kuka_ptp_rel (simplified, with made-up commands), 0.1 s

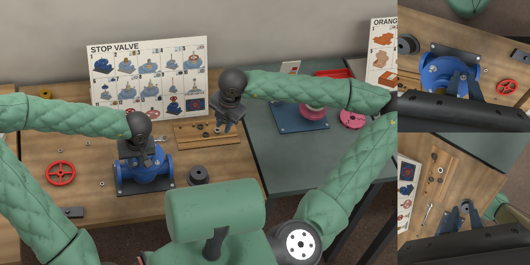R joints 111 60 -101 130 -77 89 125, 578 -239 991, 0 0 -100, -83 -56 0, 23. L joints 126 33 -123 133 -79 62 87, 543 60 928, 7 0 -100, 6 100 0, 20. Torso joints 552. Base. Camera -459 309 2437, 56 -25 -79, -29 -95 10

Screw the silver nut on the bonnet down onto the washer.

R: PTP_REL {A1 0.04, A2 -0.03, A3 0.02, A4 -0.01, A5 0.05, A6 0.03, A7 0.02}
L: PTP_REL {A1 0.32, A2 -0.32, A3 -0.32, A4 -0.08, A5 0.24, A6 -0.30, A7 1.35}
L: GRIP(9.1)
